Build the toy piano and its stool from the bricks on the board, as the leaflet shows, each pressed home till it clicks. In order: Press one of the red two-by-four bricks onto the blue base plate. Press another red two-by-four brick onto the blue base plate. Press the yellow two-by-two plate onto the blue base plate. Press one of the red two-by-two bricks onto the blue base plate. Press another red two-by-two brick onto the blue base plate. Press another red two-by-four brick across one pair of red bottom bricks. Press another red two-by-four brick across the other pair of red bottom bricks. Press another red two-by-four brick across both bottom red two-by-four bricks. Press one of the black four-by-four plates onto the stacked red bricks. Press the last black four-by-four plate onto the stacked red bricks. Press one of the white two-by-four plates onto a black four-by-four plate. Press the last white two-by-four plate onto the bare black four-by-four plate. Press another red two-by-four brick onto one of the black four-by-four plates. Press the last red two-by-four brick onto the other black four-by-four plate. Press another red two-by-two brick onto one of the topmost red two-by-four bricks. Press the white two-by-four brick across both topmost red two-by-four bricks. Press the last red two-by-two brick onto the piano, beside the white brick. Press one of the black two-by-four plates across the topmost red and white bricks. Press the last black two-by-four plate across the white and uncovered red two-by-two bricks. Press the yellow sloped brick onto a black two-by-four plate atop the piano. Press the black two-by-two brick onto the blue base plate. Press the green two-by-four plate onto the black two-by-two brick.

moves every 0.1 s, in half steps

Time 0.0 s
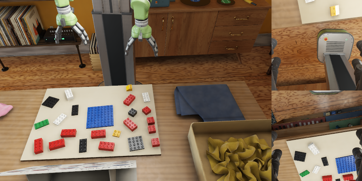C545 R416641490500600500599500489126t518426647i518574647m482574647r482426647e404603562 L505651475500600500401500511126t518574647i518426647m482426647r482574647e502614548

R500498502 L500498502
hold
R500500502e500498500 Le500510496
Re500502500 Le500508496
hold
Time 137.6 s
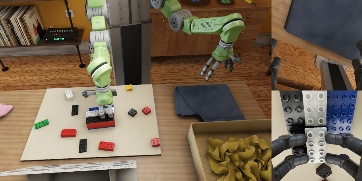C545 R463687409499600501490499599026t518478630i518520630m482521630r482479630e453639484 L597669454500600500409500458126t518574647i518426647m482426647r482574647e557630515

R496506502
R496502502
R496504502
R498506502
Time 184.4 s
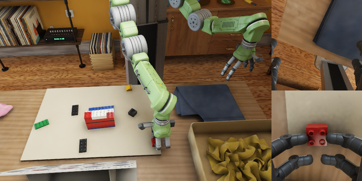C545 R521697375500600500486500599026t518480631i518521630m482513627r482487627e496627448 L622669454500600500409500458126t518574647i518426647m482426647r482574647e582630515

R479466512t500510495i500486494m500495498r500505498
R456458524502500500500i500485494m500496499r500504499
R433454539t500511494i500484493m500497499r500503499
R412452549502502500500t500509495i500487494m500501501r500499501
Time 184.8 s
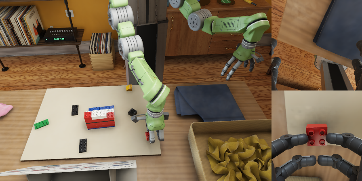C545 R513689380501600500486500599025t518480631i518521631m482508625r482492625e491630454 L622669454500600500409500458126t518574647i518426647m482426647r482574647e582630515

R401452554t500507496i500490495m500504502r500496502
R397450556t500505497i500492496m500506503r500494503
R397452556502502502500i500493498m500506503r500494503
R399454556t500504498i500494498m500505502r500495502
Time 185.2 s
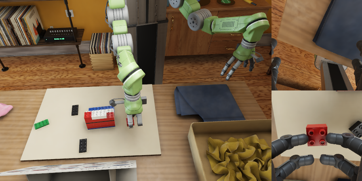C545 R492678391501600499488501599025t518480631i518521631m482513628r482487628e481633466 L622669454500600500409500458126t518574647i518426647m482426647r482574647e582630515

R407462551t501503498i500495498
R418476544t501503499m500503501r500497501
R437488534i500494497m500501500r500499500
R458494524t500505498i500491496m500498499r500502499
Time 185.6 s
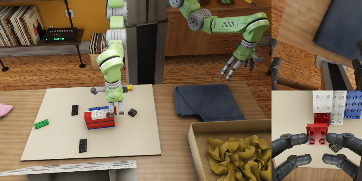C545 R475673400501600499488501599025t519480631i518521631m482516629r482483629e475632475 L622669454500600500409500458126t518574647i518426647m482426647r482574647e582630515

R477496514t500506497i500490495m500496498r500504498
R490498505t500507496i500489495m500495498r500505498
hold
hold
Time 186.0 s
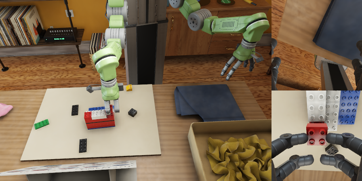C545 R472672402500600500488500599025t519480631i518521631m482512627r482488627e474632476 L622669454500600500409500458126t518574647i518426647m482426647r482574647e582630515

Ri500490496m500500501r500500501
Rt499506497i500491496m500501501r500499501
R498500504i500492496m500502501r500498501
R500500504t500505498i500492497m500503501r500497501
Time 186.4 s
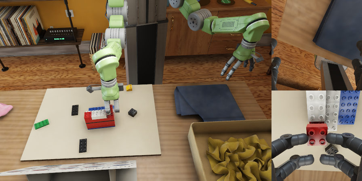C545 R472672402500600500488500599025t518481631i518521631m482512628r482487628e474632476 L622669454500600500409500458126t518574647i518426647m482426647r482574647e582630515

Rt500504498i500494497m500503501r500497501
Rm500503501r500497501
hold
Rm500501500
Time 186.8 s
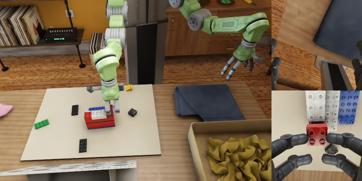C545 R472672402500600500488500599025t518480631i518521631m482516629r482484629e474632476 L622669454500600500409500458126t518574647i518426647m482426647r482574647e582630515

Rt500505498i500492497m500499500r500501500
R502506502500502502500t500505497i500491496m500498499r500502499
R504514502t500506497i500490496m500497499r500503499
R502520500498502502500i500491496
R500522502
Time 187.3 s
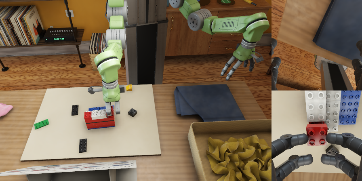C545 R472675402499600500490500599025t518480631i518521631m482513628r482486628e474633476 L622669454500600500409500458126t518574647i518426647m482426647r482574647e582630515

R496522502
R494518503r500499500
R496514500t500505497i500492496m500501500
R498510500
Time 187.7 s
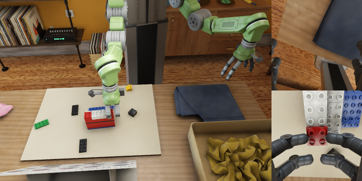C545 R472679402499600500490500599025t518480631i518521631m482513628r482486628e474636477 L622669454500600500409500458126t518574647i518426647m482426647r482574647e582630515

R500514502i500493497e500502502
R500522504500500502500t500505498i500492497e502506504
R501530506500500504500i500491497m500499500r500501500e503510508
R501532508t500506498i500489496m500498499r500502499
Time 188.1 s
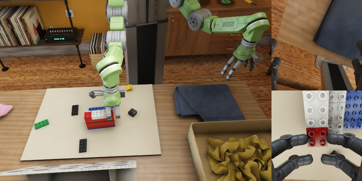C545 R472681401496600499490501599026t518481630i518522629m482514628r482486628e474636477 L622669455500600500409500458126t518574647i518426647m482426647r482574647e582630515

R499528508502500496500t500508498i500487497m500496498r500504498
R499526506503500490500t500510497i500485496m500494497r500506497
Ri500484496m500494497r500506497
Rm500496498
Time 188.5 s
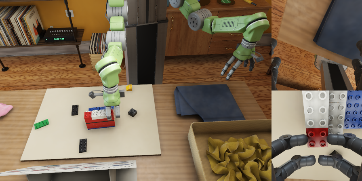C545 R472682401499600498490502599026t518480629i518522628m482508626r482491626e474637477 L622669455500600500409499458126t518574647i518426647m482426647r482574647e582630515

Ri500484496m500499500r500501500
Rt500509498i500485497m500501501r500499501
R499524506t500507499i500489498
R499512506506500497500t500502500i500496500
R500500504504500500500t500499500i500499500m500500499r500500499
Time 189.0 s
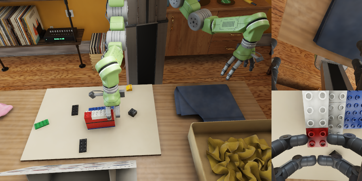C545 R472681402498600499490501599026t518480629i518522629m482508626r482492626e474636477 L622669455500600500409500458126t518574647i518426647m482426647r482574647e582631515

R500498502t500499500i500501500m500501499r500499499
Rt500497500i500502500m500502499r500498499
R498496504t500497500i500503500m500503500r500497500
Rt500494501i500507501m500508502r500492502
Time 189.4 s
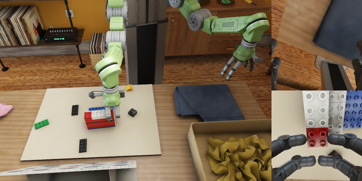C545 R472681402498600500490500599030t518478629i518524629m482509625r482490625e474636477 L622669454500600500409500458126t518574647i518426647m482426647r482574647e582630515

R500492502t500495502m500515504r500486504
R500488500i500504501m500514504r500486504
R496478496500504500500i500500501m500511503r500490503
R487472491500510500500i500498501r500494502
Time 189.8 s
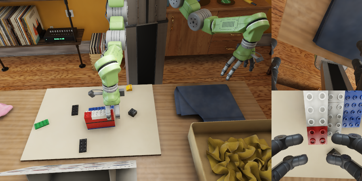C545 R471679401498600500491500600041t518473631i518529630m482524629r482476629e474634476 L622669454500600500409500458126t518574647i518426647m482426647r482574647e582630515

R474472480500526500500
R459478468500546500500m500501501
R450484461500562498500m500501501
R447490457500570498500
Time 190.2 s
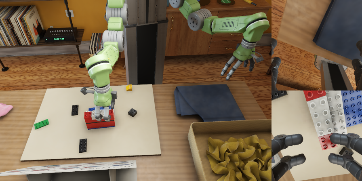C545 R464674395499600500522500598039t518473631i518527630m482527630r482473630e471631469 L622669454500600500409500458126t518574647i518426647m482426647r482574647e582630515

R450494459500574500500
R452500461498574500500
R452508463498574500500
R452520463498574500500
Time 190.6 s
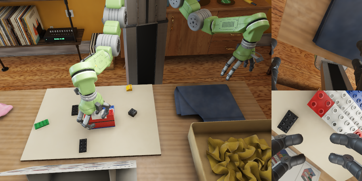C545 R453675386500600501569499572039t518473631i518527630m482527631r482473630e466630459 L622669454500600500409500458126t518574647i518426647m482426647r482574647e582630515

R450540461498576500500
R450558459498572502500
R452562463496560502500
R461554470496546500500
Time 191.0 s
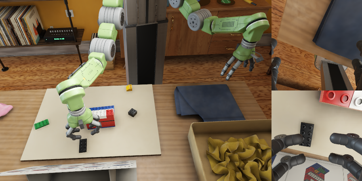C545 R443685377500600502596499528039t518473631i518527630m482527631r482473630e461630451 L622669454500600500409500458126t518574647i518426647m482426647r482574647e582630515

R474538480496530500500
R485522487496516500500
hold
R498500500498502502500
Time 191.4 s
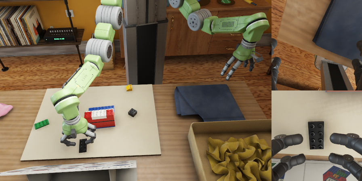C545 R438691373501600500599499513039t518473631i518527630m482527631r482473630e458629448 L622669454500600500409500458126t518574647i518426647m482426647r482574647e582630515

hold
hold
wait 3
R502498502
hold
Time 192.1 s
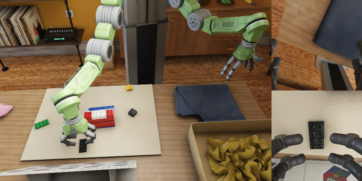C545 R438691373500600500599500513039t518473631i518527630m482527631r482473630e458629448 L622669454500600500409500458126t518574647i518426647m482426647r482574647e582630515

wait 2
R500500502t500501500i500499500m500499500r500501500
R500504502t500504499i500495499m500495499r500505499
R500506502t500501500i500499500m500499500r500501500
R500508502t500503499i500495499m500495499r500504499
